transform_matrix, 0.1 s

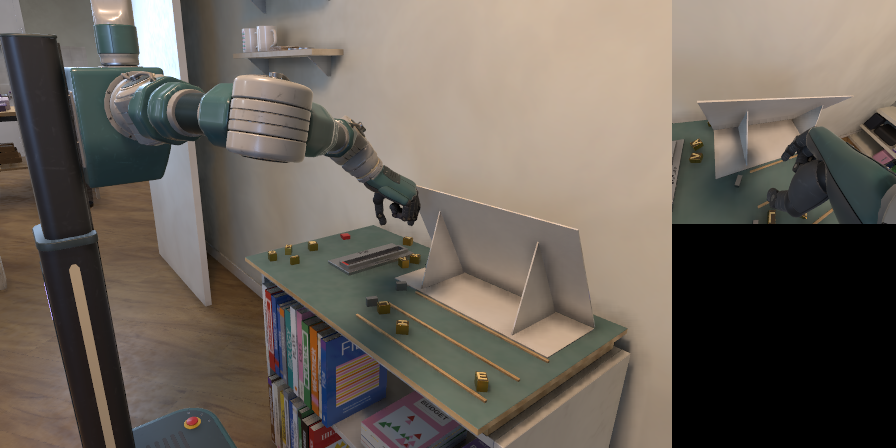R 490 -332 261, 23 23 -95, 73 -68 1, 27, tips 15 18 125, 15 76 125, 6 44 74, -10 41 66, -22 39 60. Base. Camera -153 -1019 569, 54 77 -32, 82 -58 -1
matrix: 0.642 0.732 0.229 0.490 0.694 -0.682 0.233 -0.332 0.327 0.009 -0.945 0.261; gripper: 0.027; thumb: 0.015 0.018 0.125; index: 0.015 0.076 0.125; middle: 0.006 0.044 0.074; ring: -0.010 0.041 0.066; little: -0.022 0.039 0.060
base: 0.000 0.000 0.000

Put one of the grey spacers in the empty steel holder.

matrix: 0.505 0.844 0.182 0.464 0.799 -0.537 0.272 -0.328 0.327 0.008 -0.945 0.208; gripper: 0.028; thumb: 0.015 0.017 0.125; index: 0.015 0.075 0.126; middle: 0.006 0.044 0.075; little: -0.021 0.039 0.059
